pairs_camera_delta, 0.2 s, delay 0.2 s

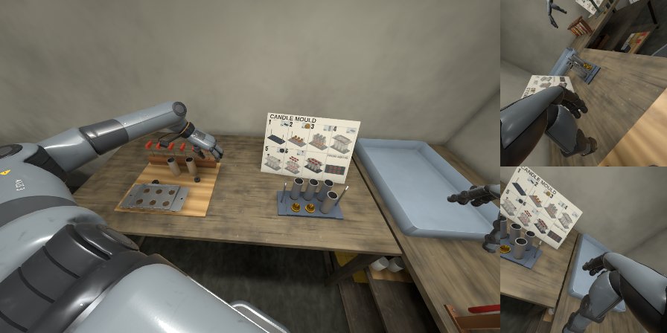R 504 121 376, 1 72 70, 32 -66 68, 96, tips 17 -13 122, 29 106 123, 6 107 125, -18 107 121. L -170 -39 713, 6 53 84, -98 -15 16, 49, tips 17 -14 124, 27 -79 125, 6 -79 125, -13 -40 67. Base. Head 27 45. Camera 648, 0 -71 -70

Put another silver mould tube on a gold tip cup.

R: position x=+0 y=+0 z=+0 thumb thumb_x=+0 thumb_y=+0 thumb_z=+0 index index_x=+0 index_y=+0 index_z=+0 middle middle_x=+0 middle_y=+0 middle_z=+0 ring ring_x=+0 ring_y=+0 ring_z=+0 | L: position x=-93 y=-17 z=+31 rotation rx=+2.0 ry=-0.4 rz=-0.2 grip=+1 thumb thumb_x=+0 thumb_y=+0 thumb_z=+0 index index_x=+0 index_y=+0 index_z=+0 middle middle_x=+0 middle_y=-1 middle_z=+0 ring ring_x=+0 ring_y=+0 ring_z=+0 | base forward=+0 left=+0 turn_left=+0.0
